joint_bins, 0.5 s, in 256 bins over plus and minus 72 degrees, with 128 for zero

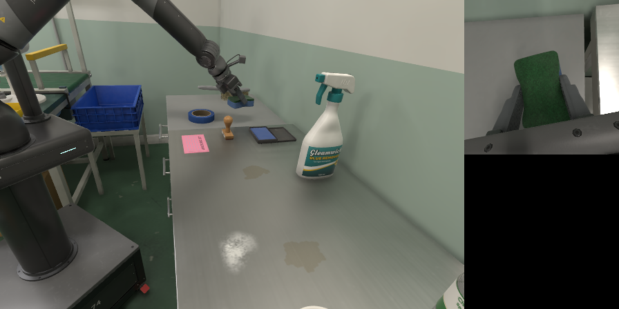R joints -69 43 -16 90 -124 -13 -50, 458 662 81, 32 57 -76, 87 -49 0, 51. Camera 900 -180 359, -42 76 -50, 86 51 5

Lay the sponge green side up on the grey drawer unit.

132 140 140 123 133 140 122 116
